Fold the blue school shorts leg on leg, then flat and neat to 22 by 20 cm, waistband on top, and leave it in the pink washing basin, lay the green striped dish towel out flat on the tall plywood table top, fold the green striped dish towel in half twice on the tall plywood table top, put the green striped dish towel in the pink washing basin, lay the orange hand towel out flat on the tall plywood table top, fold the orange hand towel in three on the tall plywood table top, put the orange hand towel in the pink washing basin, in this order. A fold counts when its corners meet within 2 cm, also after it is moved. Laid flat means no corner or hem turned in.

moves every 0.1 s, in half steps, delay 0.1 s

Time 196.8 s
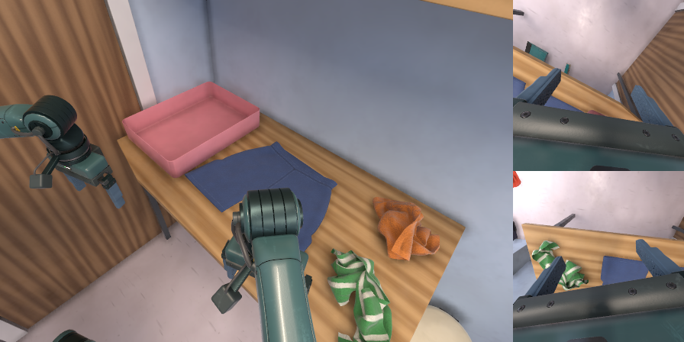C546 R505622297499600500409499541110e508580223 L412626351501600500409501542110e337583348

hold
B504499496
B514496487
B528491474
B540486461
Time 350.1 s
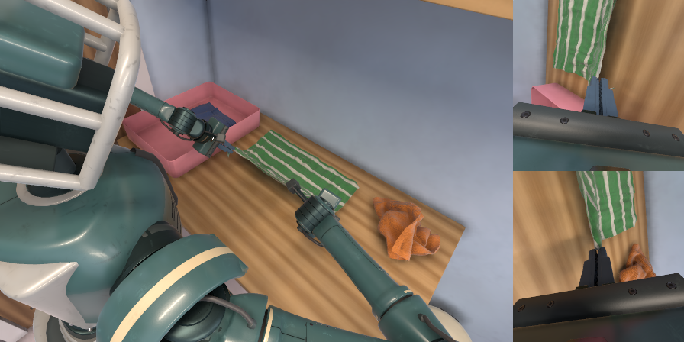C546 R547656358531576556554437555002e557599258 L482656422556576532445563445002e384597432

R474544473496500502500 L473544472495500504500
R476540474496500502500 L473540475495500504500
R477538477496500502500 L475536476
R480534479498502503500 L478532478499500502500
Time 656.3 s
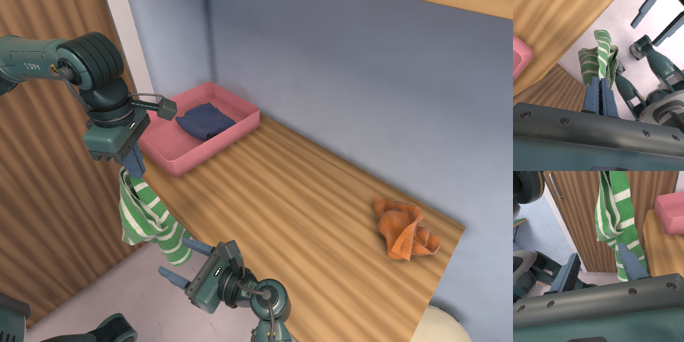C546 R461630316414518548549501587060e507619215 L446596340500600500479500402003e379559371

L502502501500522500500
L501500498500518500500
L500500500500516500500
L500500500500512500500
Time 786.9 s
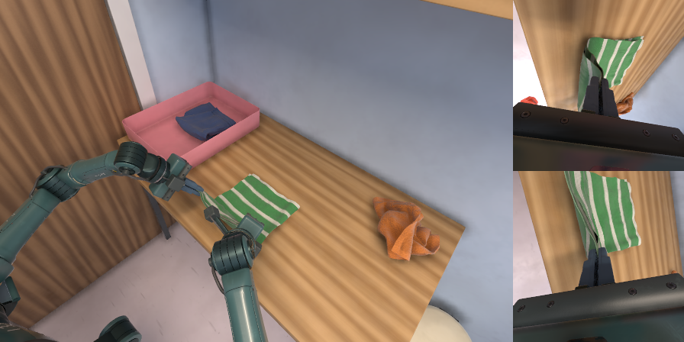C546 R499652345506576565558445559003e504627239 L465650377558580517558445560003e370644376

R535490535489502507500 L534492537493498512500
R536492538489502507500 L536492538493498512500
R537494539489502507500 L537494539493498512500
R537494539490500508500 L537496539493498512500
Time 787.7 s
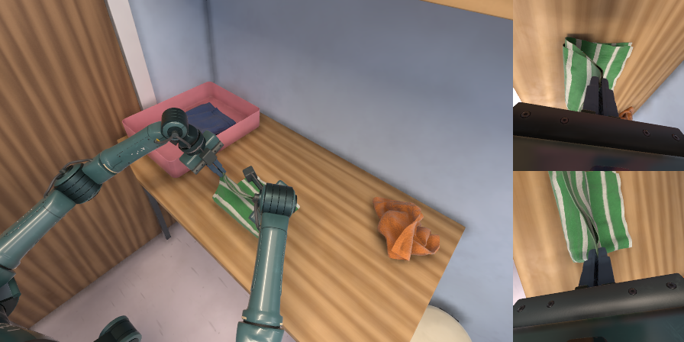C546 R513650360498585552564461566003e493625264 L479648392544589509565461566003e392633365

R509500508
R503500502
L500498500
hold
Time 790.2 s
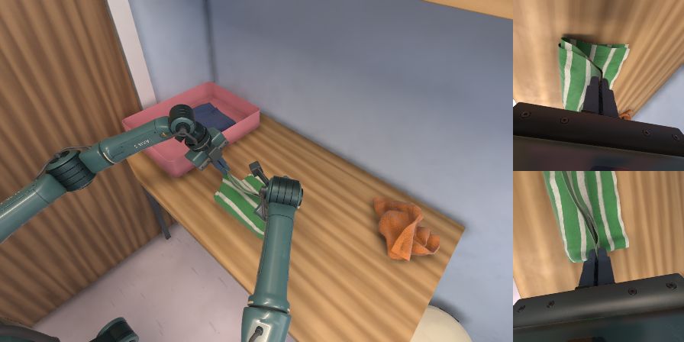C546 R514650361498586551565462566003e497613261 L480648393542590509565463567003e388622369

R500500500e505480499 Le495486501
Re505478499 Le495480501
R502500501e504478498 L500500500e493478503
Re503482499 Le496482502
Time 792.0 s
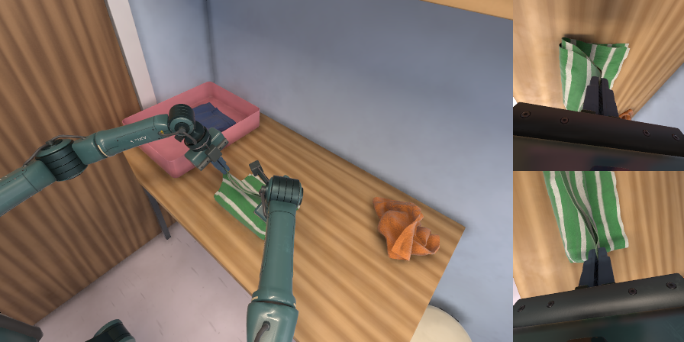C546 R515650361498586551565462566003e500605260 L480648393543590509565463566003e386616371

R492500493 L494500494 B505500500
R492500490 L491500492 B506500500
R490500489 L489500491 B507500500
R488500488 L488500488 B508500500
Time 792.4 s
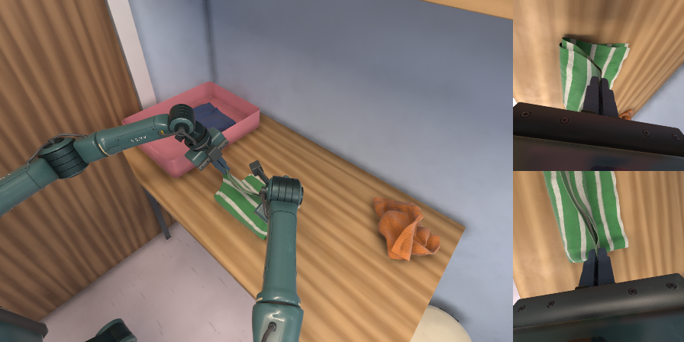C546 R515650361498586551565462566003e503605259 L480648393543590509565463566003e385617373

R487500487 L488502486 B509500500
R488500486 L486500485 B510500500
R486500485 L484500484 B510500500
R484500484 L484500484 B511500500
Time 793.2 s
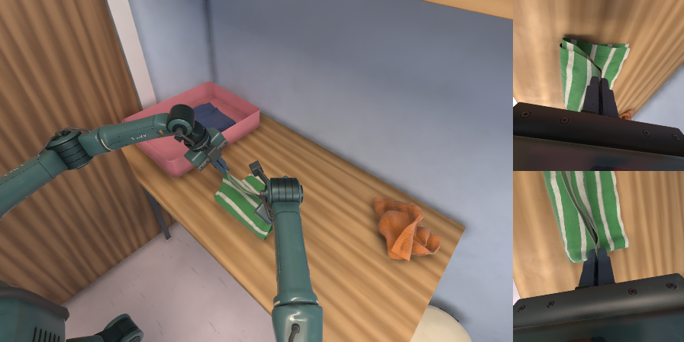C546 R514650361498586551565462566003e513604258 L480648393543590509565463566003e384619383

R478500478 L478500478 B515500500
R478500478 L479500476 B516500500
R479500476 L477500477 B516500500
R478502475 L477500477 B516500499
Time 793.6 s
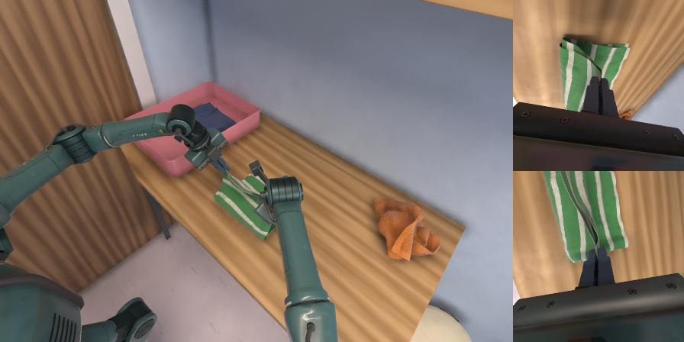C546 R514650361498586551565462566003e519604258 L480648393543590509565463566003e384620389

R476500474 L475500476 B517500499
R475500476 L478500475 B518500500
R477502477 L478502475 B518500500
R475500476 L476500474 B517500500
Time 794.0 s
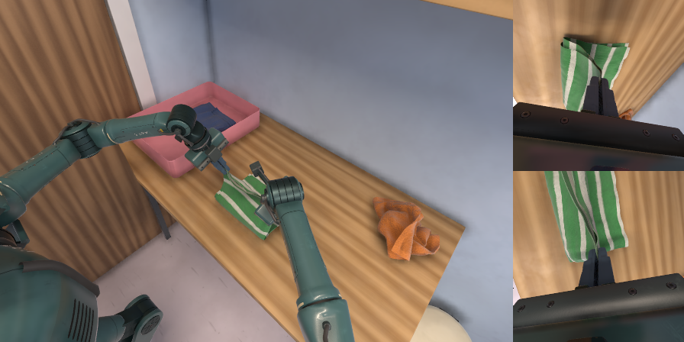C546 R514650361498586551565462566003e525603259 L481648393543590509565463566003e385621396

R476498474 L474500473 B517500500
R476500474 L475500476 B518500500
R476502474 L475500476 B518500500
R475502476 L477500477 B517500500
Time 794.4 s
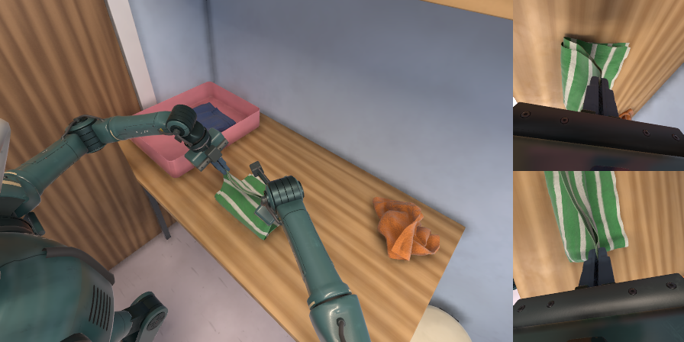C546 R515650361498586551565462566003e532603260 L481648393543590509565463566003e386621402

R475500476 L476500474 B517500500
R477500477 L477500477 B517500500
R477500477 L477500477 B517500500
R479500476 L478500478 B516500500
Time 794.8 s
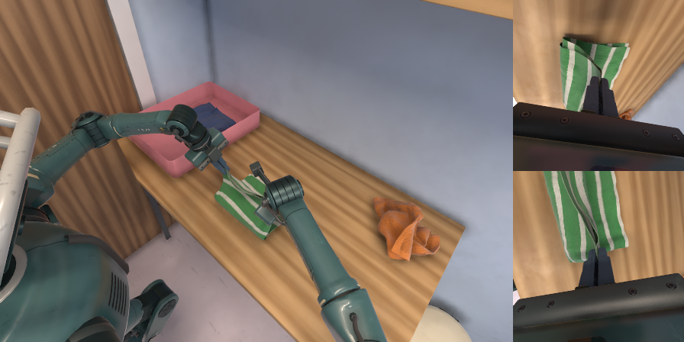C546 R514650361498586551565463566003e537602261 L481648393543590509565463566003e388622407

R478500478 L478500478 B515500500
R480500479 L480500479 B515500500
R480500479 L480500479 B514500500
R481500481 L481500481 B513500500
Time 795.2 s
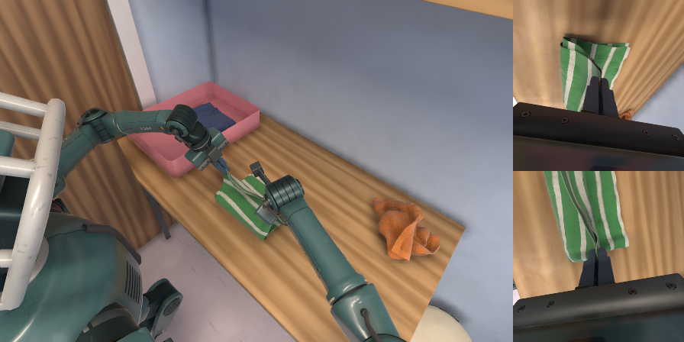C546 R515650361498586551565463566003e542602263 L481648393543590509565463566003e389622412

R482500483e500492493 L482500483 B513500500
R484500484e500492493 L484498484 B512500500
R486500485e500496493 L486500485 B511500500
R486502485e500498493 L486502485 B510500500
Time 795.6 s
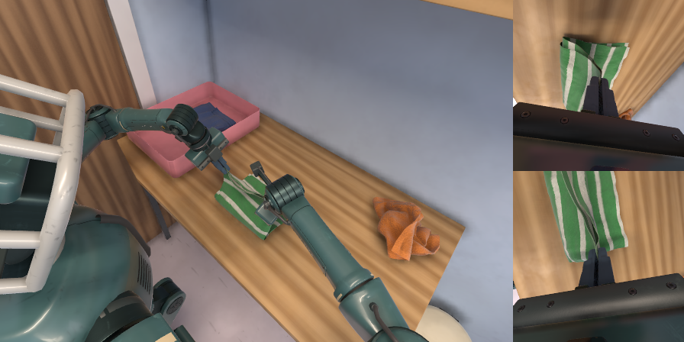C546 R515650361497586551565463566003e546601264 L481648393542590509565463566003e391622416

R488500486 L487500487 B509500500
R488500488 L488500488 B508500500
R490500489 L490500489 B507500500
R491500492 L492500490 B506500500
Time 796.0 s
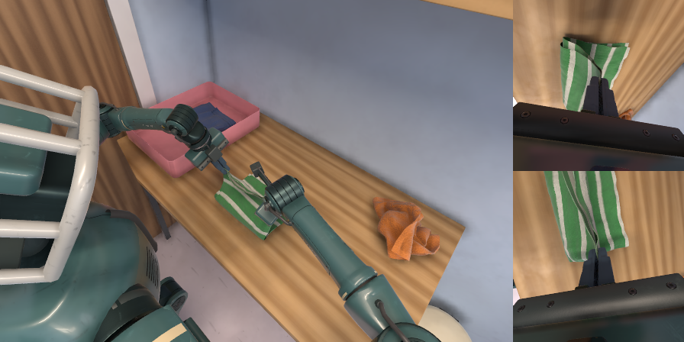C546 R514650361497586551565463566003e548601265 L481648393543590509565463566003e392622418

R492500493 L492500493 B505500500
R494500494 L494500494 B504500500
R498500496 L496500495 B503500500
R499500497 B502500500
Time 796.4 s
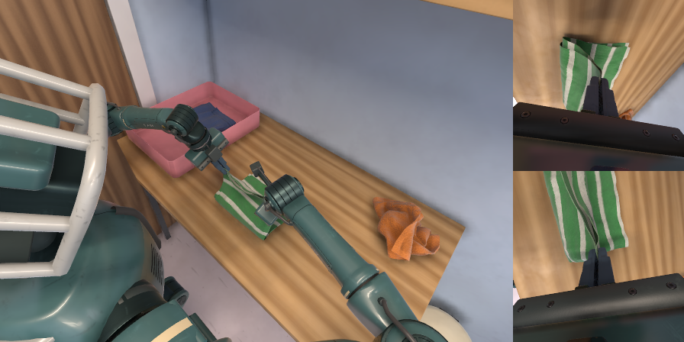C546 R515650362497586551565463566003e549601266 L481648393542590509565463566003e393622420

hold
R498500499
hold
hold
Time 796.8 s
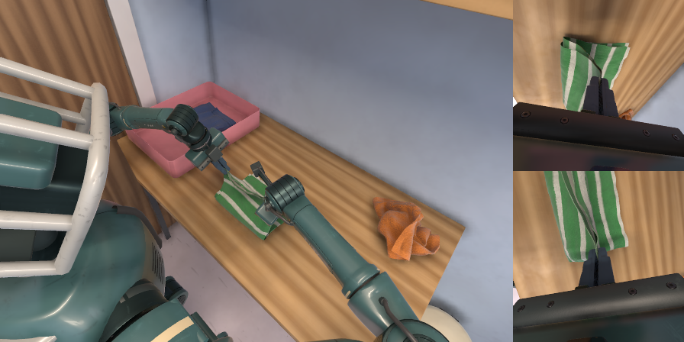C546 R515650361497586551565463566003e549601266 L481648393542590509565463566003e393622420

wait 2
R502500504499500502500 L502502504499500502500
R508502507496500502500 L506502506496500502500
R512504512494500506500 L510504511494500506500
R512506514493500508500 L515506514493500508500
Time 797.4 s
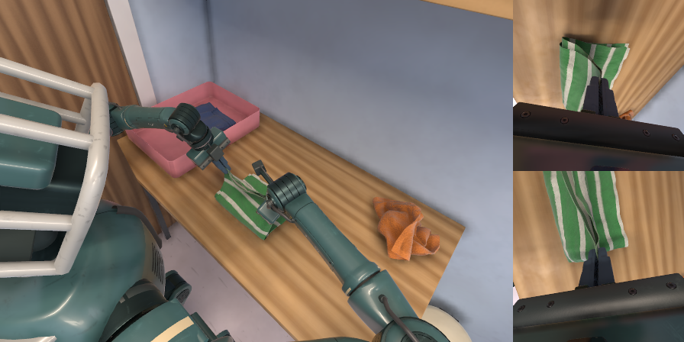C546 R516650363496587549566466567003e549601267 L482649395540591507566466567003e394622420

R518510517493500508500 L518508517493500508500
R520512521490500508500 L518510520490500508500
R522514522488500512500 L520514521489500510500
R521516524488500512500 L523516523488498512500
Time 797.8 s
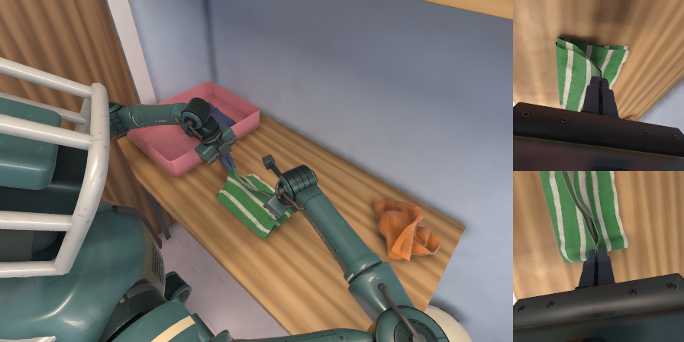C546 R520652367489590543568475569003e549602272 L486651399534594500568475569003e398623419

R522518522488500512500 L522518522488498512500
R522518522487500511500 L520518521488500512500
R522520522486500512500 L520520521487500513500
R518522520485500514500 L521522520485500514500
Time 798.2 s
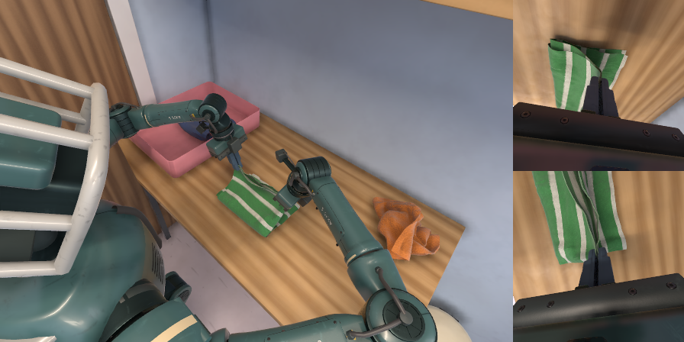C546 R524657372481592534569488571003e548605279 L490655403526596492570488571003e405623418

R518524520485500514500 L519524519485500514500
R516528519485500514500 L518528517485500514500
R518530517484500516500 L515530518486498515500
R516530516484500516500 L515532518485498517500
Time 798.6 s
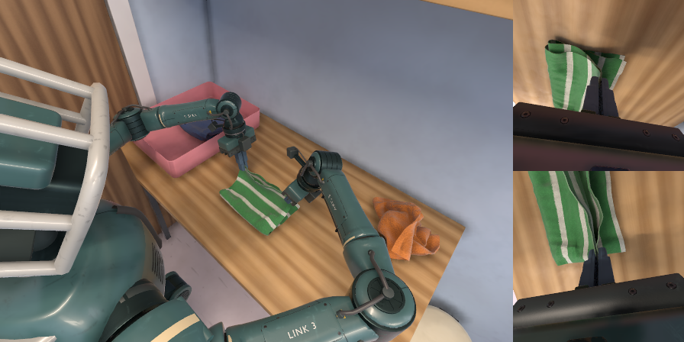C546 R528662376471593524570504571003e546609288 L494661407515597481570503571003e412624416

R514532515485500514500 L514532515484500516500
R513532513485500514500 L513532513485500514500
R512530512485500514500 L510530511487500513500
R510528511487500513500 L508528510487500513500
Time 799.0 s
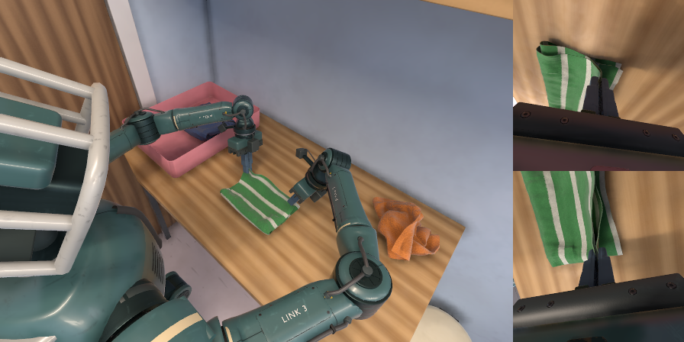C546 R531669378461591513568520570003e542613297 L497667410504595470569519570003e421625413

R508526507489500510500 L507524509488500512500
R506522506490500508500 L506522506491500511500
R504516505491500507500 L504516505493500508500
R502510504494500506500 L502512504495500504500
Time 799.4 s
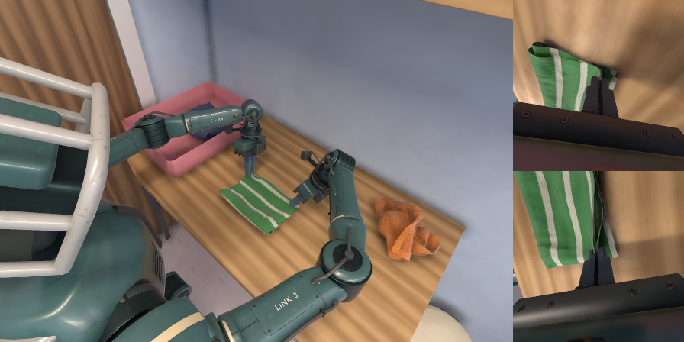C546 R532674380454589507567529569003e538617304 L498672411497593463567530568003e428626409

R500506500
hold
hold
hold
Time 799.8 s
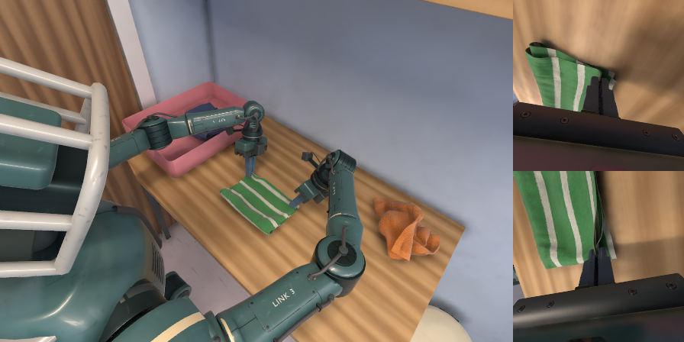C546 R532674380453588506566531568003e537617305 L498673411497592462567531568003e429626409

R500500500500500500510 L500500500500500500510
R502500501501502498507 L500500500500500500507
L500500500501500498500
R502498501502500497500 L502500501504500498505
R503498502504500498505 L503500502504500498500
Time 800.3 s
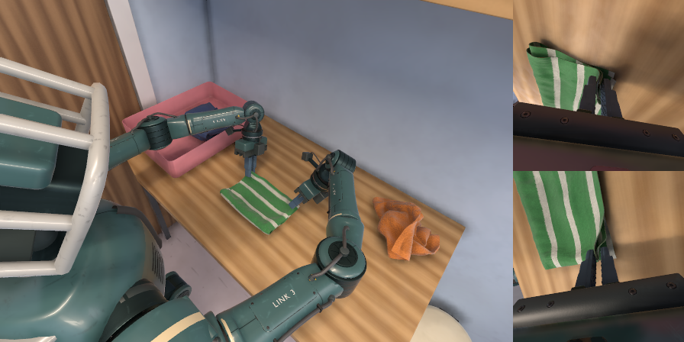C546 R532675380454589507567530568010e538617304 L498673411497593462567530568009e428626409

R503500502504500498509 L503500502504500498507
R504500505505500496500 L504500505505500496500
R507500509506500494504 L505500508506500494504
R510500511507500492500 L508500510506500494500
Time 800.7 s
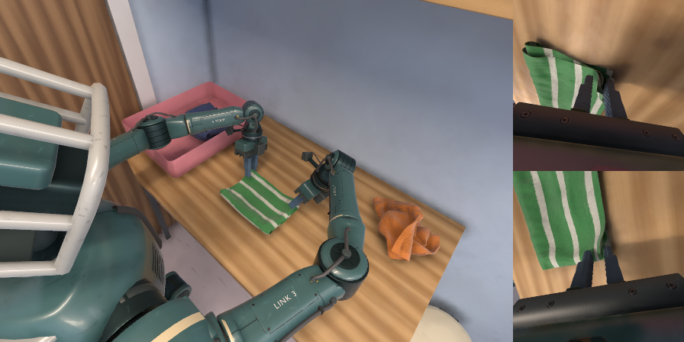C546 R533674381457590509568526569022e539616303 L499673412500594466568526569022e427626410

R512500512507500492504 L512500512507500492504
R512500512507500492500 L513500513507500492500
R512500514509500493505 L512500514507500492505
R512498514510500492500 L512498514510500492500
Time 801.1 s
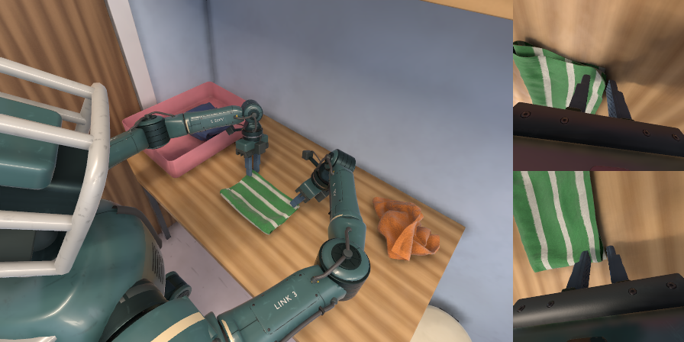C546 R536674383462591514569519570031e539616303 L502673415504595470569519570031e427626410

R514496515511500490505 L515496514512500488505
R512492514512500488500 L515494514512500488500
R513492513512500488505 L513492513512500488504
R511490509514500488500 L510490511513500487500
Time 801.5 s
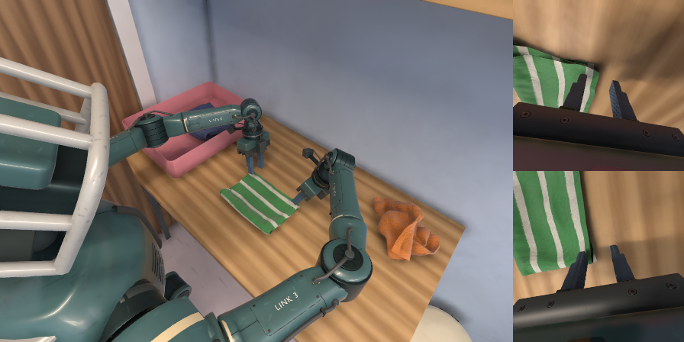C546 R538673386469593521570508571041e540615301 L505672418512597478570508571040e425625411

R507488504515502486504 L506486506515500486504
R502480501516502484500 L502480501516500484500
R498472499517500482504e519472465 L498472499517500482504
R497466498519500481500e518472462 L497468498519500481500
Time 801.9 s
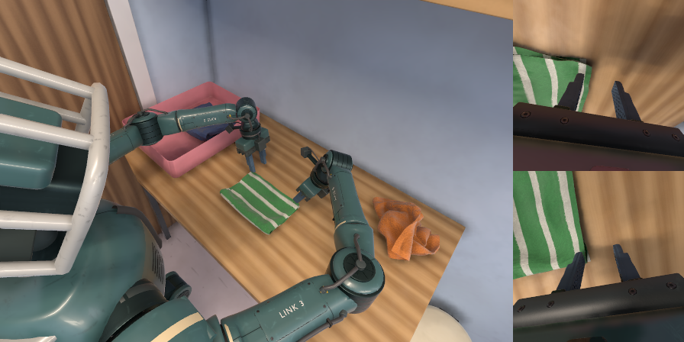C546 R540670387479592532570492571049e543611294 L506668419523597489570492571048e418625414

R496466495520500482500e516474461 L496466495519500481503
R494472494519500484500e515484460 L495472492517500482500
R492476490516500484505e512484465 L493476491516500484500
R485480486513500487500 L488480486513500487500
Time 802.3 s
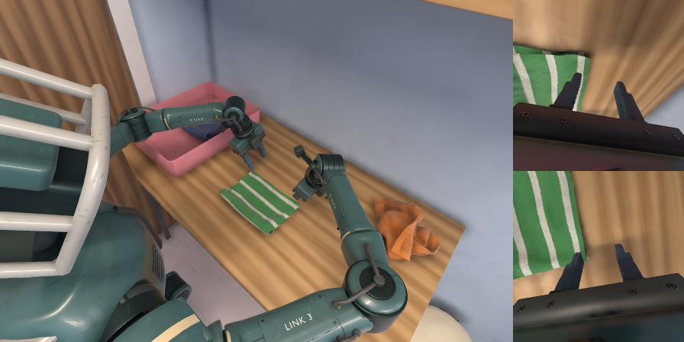C546 R539663386491589544568473568054e546607286 L505661418536593502567473569052e410624417

R480484479512500488500 L480484479512500488505
R476484474512500488500 L474484473512500488500
R471486466512500488505 L468486467512502488500
R464488462512500488500 L463488464512502488500
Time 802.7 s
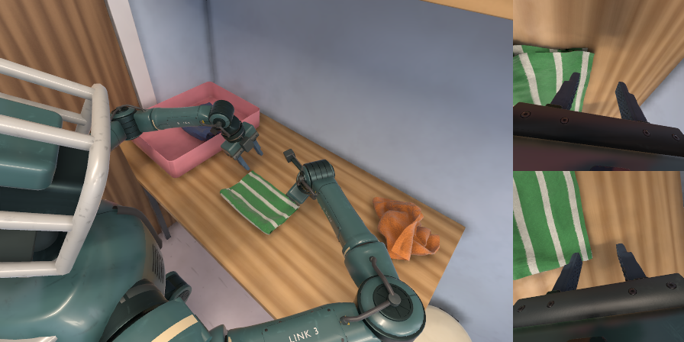C546 R534660382499585552565461565059e548604278 L500658413544589511564461566057e402625419

R461490460512500488500 L463488461512500488503
R468492467510500492500 L468492467510500492500
R477496477506500494500 L478496475506500494500
R488500488 L489500487
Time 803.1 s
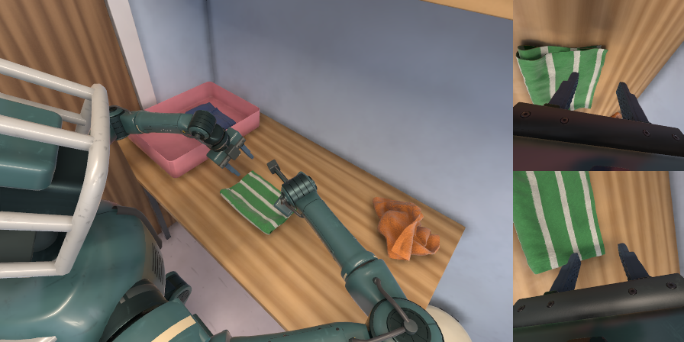C546 R527657374505581559562451562060e549604272 L493656406550585517561451562060e395626419

R496502495501500498500 L496500495
hold
hold
hold
